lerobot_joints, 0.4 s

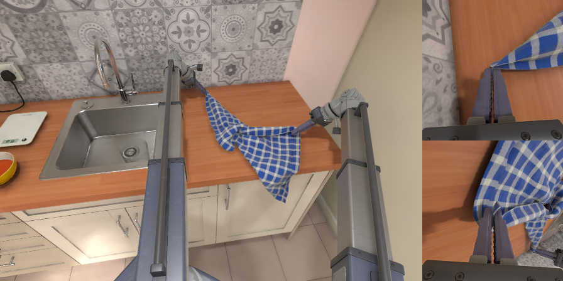R joints -15 209 210 36 -94 -28, 790 172 955, -22 55 -81, -64 55 54, 3. L joints 42 221 221 35 -77 79, 806 668 956, 54 -27 -80, -73 -62 -28, 2. Torso joints 659. Camera 26 49 1611, 56 41 -72, 59 -81 0
{"right_j1.pos": -14.9, "right_j2.pos": 208.7, "right_j3.pos": 210.5, "right_j4.pos": 36.0, "right_j5.pos": -94.1, "right_j6.pos": -28.5, "right_grip.pos": 3, "left_j1.pos": 41.8, "left_j2.pos": 220.9, "left_j3.pos": 220.6, "left_j4.pos": 34.8, "left_j5.pos": -77.2, "left_j6.pos": 79.2, "left_grip.pos": 3, "t1.pos": 658.7}

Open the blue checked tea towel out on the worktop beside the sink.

{"right_j1.pos": -15.0, "right_j2.pos": 232.6, "right_j3.pos": 234.4, "right_j4.pos": 33.4, "right_j5.pos": -81.7, "right_j6.pos": -32.3, "right_grip.pos": 0, "left_j1.pos": 40.3, "left_j2.pos": 225.0, "left_j3.pos": 224.8, "left_j4.pos": 28.5, "left_j5.pos": -77.8, "left_j6.pos": 81.9, "left_grip.pos": 1, "t1.pos": 659.1}
